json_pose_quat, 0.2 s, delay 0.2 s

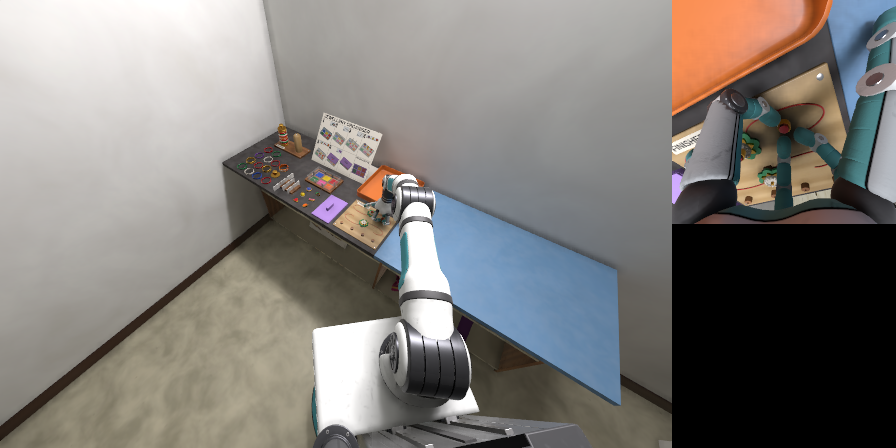R 739 -171 4, 0 0 -100, -82 58 0, 24, tips 0 -20 133, 113 -36 129, 12 16 133, -12 16 133, -113 -37 129. Camera 19 175 916, 62 -8 -78, -14 -99 0
{"arm": {"position": [0.739, -0.171, 0.004], "rotation": [0.003, -0.461, 0.887, 0.000], "gripper": 0.024, "thumb": [0.000, -0.020, 0.133], "index": [0.113, -0.036, 0.129], "middle": [0.012, 0.016, 0.133], "ring": [-0.012, 0.016, 0.133], "little": [-0.113, -0.037, 0.129]}}

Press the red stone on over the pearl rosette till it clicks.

{"arm": {"position": [0.739, -0.171, 0.005], "rotation": [0.002, -0.460, 0.888, 0.000], "gripper": 0.013, "thumb": [0.000, -0.014, 0.133], "middle": [0.009, 0.012, 0.133], "ring": [-0.009, 0.012, 0.133], "little": [-0.114, -0.037, 0.128]}}
